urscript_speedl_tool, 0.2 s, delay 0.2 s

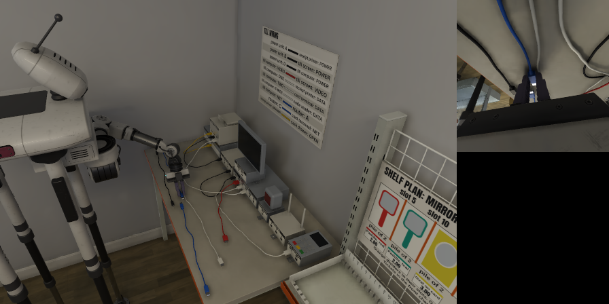R -238 1031 1201, 17 91 -39, 93 -1 37, 14. Base. Camera 1850, 0 55 84, 100 0 0

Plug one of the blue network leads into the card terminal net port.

speedl(in_tool([-0.162, 0.059, -0.045, -0.19, -0.01, -0.36]), a=5)
rq_move(255)
set_base([0.000, 0.000, 0.00])
